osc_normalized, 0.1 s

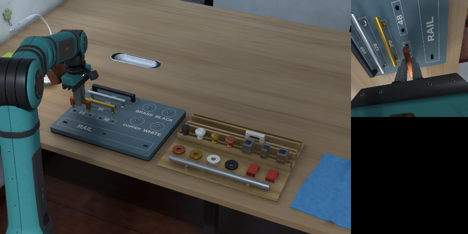R 698 135 823, 0 0 -100, -99 16 0, 13. Camera -801 -661 1935, 78 24 -58, 28 -96 -2

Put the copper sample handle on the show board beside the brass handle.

[-0.001, -0.001, -0.023, 0.000, 0.000, 0.000, 1.00]
